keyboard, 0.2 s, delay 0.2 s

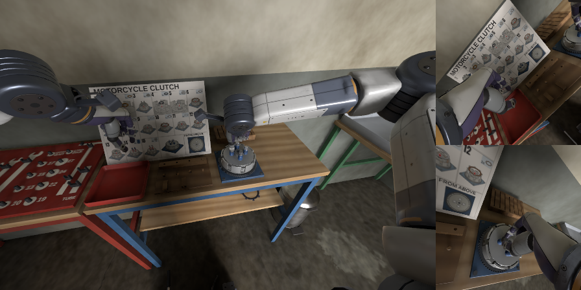R 53 369 418, -1 100 0, 21 0 98, 0, tips 14 36 124, 16 57 125, 7 44 63, -10 41 57, -22 41 51. L -252 274 325, 0 100 0, -9 0 -100, 11, tips 15 -28 124, 15 -66 126, 7 -43 74, -10 -40 66, -22 -39 59. Base. Camera 1307, 0 65 76, 100 0 0

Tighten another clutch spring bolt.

R> f1 s1 e23 x1
